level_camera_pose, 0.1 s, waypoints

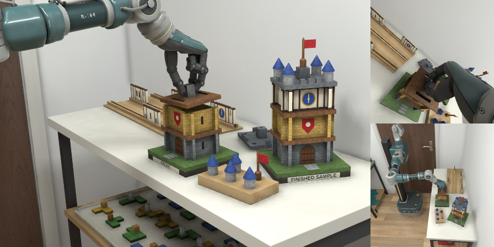R -4 267 1187, 10 99 1, 80 -9 60, 14, tips 16 30 124, 25 59 126, 7 59 126, -10 43 56, -22 42 51. Base. Camera 438, -1 28 96, 100 4 0
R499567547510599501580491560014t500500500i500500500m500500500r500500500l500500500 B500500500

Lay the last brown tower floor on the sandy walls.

R499568547510600501580491559000t503525491i496485494m499490496l501499500
